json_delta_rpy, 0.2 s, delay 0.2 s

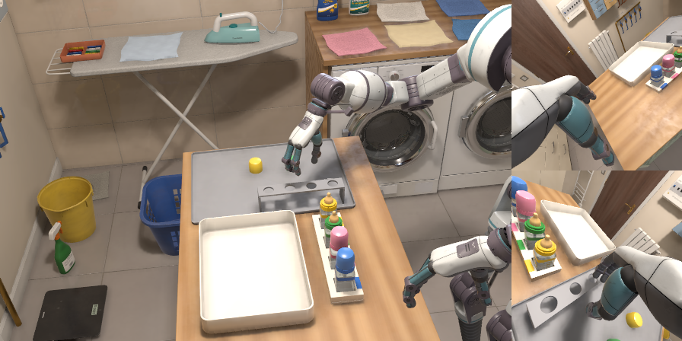R 530 -427 140, 0 0 -100, 97 25 0, 60, tips 21 18 153, 34 98 154, 9 98 154. L 599 353 352, 1 0 -100, -87 50 0, 119, tips 21 14 152, 30 -130 154, 6 -130 154. Base. Camera 1194 942 1268, -27 -75 -60, -92 38 -6

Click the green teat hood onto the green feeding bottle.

{"right": {"position": {"x": -8.1, "y": -45.8, "z": -13.1}, "rotation": {"roll": 0.0, "pitch": 0.4, "yaw": -0.8}, "grip": 0.51}}
